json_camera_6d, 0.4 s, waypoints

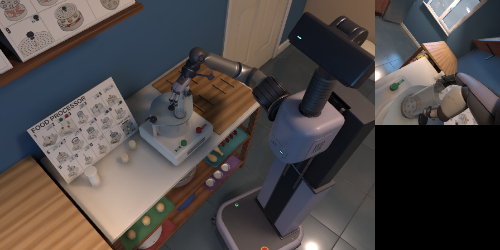R -32 -102 1300, -9 66 75, -68 51 -53, 42, tips 10 11 104, 20 66 105, 4 66 105, -8 36 47. Base. Camera 1257, 0 -61 -80
{"arm": {"position": [-0.032, -0.102, 1.300], "rotation": [0.726, 0.559, -0.400, -0.682, 0.508, -0.527], "gripper": 0.042, "thumb": [0.010, 0.011, 0.104], "index": [0.020, 0.066, 0.105], "middle": [0.004, 0.066, 0.105], "ring": [-0.008, 0.036, 0.047]}, "base": [0.000, 0.000, 0.000]}

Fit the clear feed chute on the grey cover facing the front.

{"arm": {"position": [-0.032, -0.101, 1.302], "rotation": [0.727, 0.559, -0.399, -0.681, 0.513, -0.522], "gripper": 0.059, "thumb": [0.011, 0.001, 0.104], "index": [0.020, 0.076, 0.105], "middle": [0.004, 0.076, 0.105], "ring": [-0.008, 0.034, 0.048]}, "base": [0.001, 0.000, 0.000]}
